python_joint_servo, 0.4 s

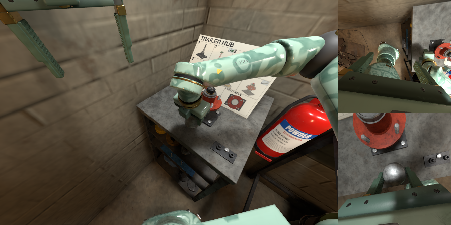R joints 116 32 -103 121 -133 115 103, 447 -155 91, 20 -27 -94, -80 -60 0, 58. L joints 147 25 -96 96 -90 122 -132, 407 82 344, 2 -1 -100, 30 -95 1, 110. Torso joints 257. Base. Camera 179 -14 431, 67 -12 -73, -17 -98 0
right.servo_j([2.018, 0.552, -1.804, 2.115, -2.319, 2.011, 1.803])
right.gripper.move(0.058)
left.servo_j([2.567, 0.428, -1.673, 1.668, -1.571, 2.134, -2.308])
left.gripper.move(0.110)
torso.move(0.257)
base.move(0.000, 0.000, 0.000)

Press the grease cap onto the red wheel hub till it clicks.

right.servo_j([2.229, 0.580, -1.740, 2.031, -2.167, 2.134, 1.591])
right.gripper.move(0.048)
left.servo_j([2.567, 0.427, -1.673, 1.667, -1.571, 2.133, -2.307])
